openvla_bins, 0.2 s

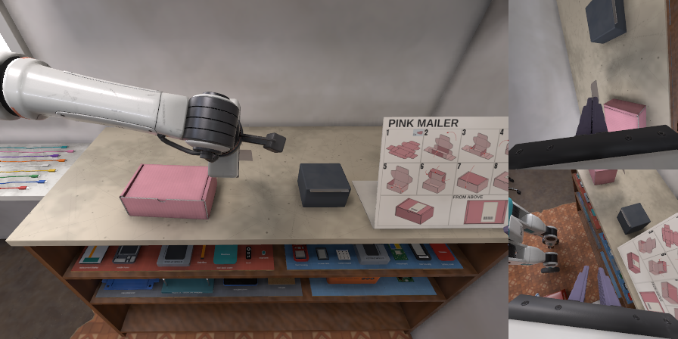R 388 102 354, -37 57 74, 46 -57 67, 22. L -47 -46 560, 2 4 100, -2 100 -4, 0. Base. Camera 527, 0 -76 -65

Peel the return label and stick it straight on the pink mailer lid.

128 128 128 128 128 128 44 86 125 132 119 130 128 1 128 128 128
